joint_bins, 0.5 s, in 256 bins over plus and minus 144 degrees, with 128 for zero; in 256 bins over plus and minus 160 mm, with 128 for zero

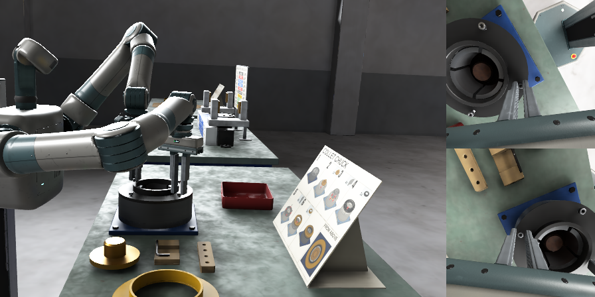R joints 100 24 -81 103 -78 101 -169, 554 -66 125, 0 0 -100, -94 34 0, 21. L joints 145 15 -124 130 131 -52 160, 389 52 122, 0 0 -100, -98 22 0, 11. Torso joints 543. Base. Camera 757 -1365 520, -6 98 -20, 100 7 5

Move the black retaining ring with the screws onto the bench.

132 136 128 134 133 129 144 59 129 128 129 127 129 126 127 41 129 128 128 128
